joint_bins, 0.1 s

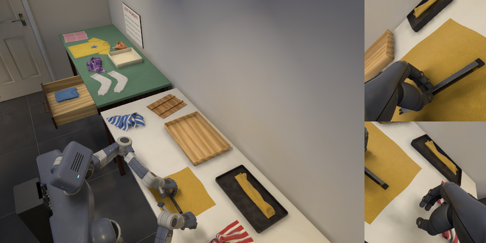R joints 63 55 -66 122 46 -94 30, 448 -227 902, 0 0 -100, 99 10 0, 22, tips 15 28 125, 24 65 126, 6 65 126, -10 40 66, -21 39 60. L joints 21 75 -93 101 37 -84 83, 490 15 823, 0 0 -100, -100 0 0, 5, tips 16 -35 124, 25 -55 126, 7 -56 125, -10 -42 56, -22 -42 51. Torso joints 485. Base. Camera 108 -763 2159, 38 65 -66, 86 -50 0

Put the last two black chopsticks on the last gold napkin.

128 128 128 128 128 128 128 59 128 128 128 128 128 128 128 128 128 128 128 128 128 128 128 128 128 128 128 128 128 128 0 128 131 129 128 127 128 128 127 129 128 128 128 128 128 128 128 128 128 128
